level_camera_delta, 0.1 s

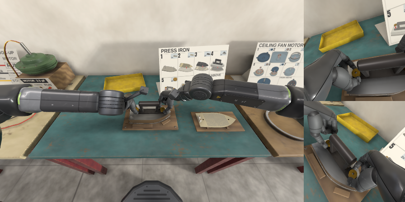R 56 409 326, -24 96 -16, -52 1 86, 9, tips 16 30 124, 16 64 124, 6 44 65, -10 41 58, -21 41 52. L -81 408 323, 29 95 8, 31 -1 -95, 9, tips 14 -30 124, 15 -64 125, 6 -44 65, -10 -41 58, -21 -40 53. Base. Head 0 37. Camera 479, 0 73 68, 100 0 0

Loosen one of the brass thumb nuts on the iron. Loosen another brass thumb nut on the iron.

R501499502501468502491t499509498i501491498m500500499r500500500l500501499 L502500499500444501491t502495499i501507498m500500498r500500499l500499499 B500500500
